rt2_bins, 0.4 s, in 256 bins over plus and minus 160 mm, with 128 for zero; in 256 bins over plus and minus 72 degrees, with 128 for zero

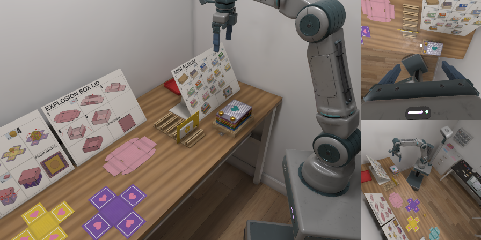R 437 -342 475, 1 0 -100, -35 -94 0, 110. Base. Camera 422 678 924, 15 -76 -63, -99 -15 -5

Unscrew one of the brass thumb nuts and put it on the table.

0 128 128 128 128 128 128 0 111 129 118
